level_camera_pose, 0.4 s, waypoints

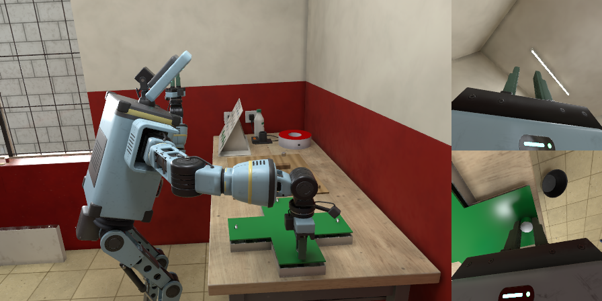R 185 570 781, 0 100 0, -3 0 -100, 23. L -280 157 1797, 5 -100 7, -55 -8 -83, 30. Base. Camera 635, -1 32 95, 100 5 0
R546643445500600500497500400023 L430539699505400507445492417030 B500500500

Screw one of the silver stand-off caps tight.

R546643445500600500422500437000
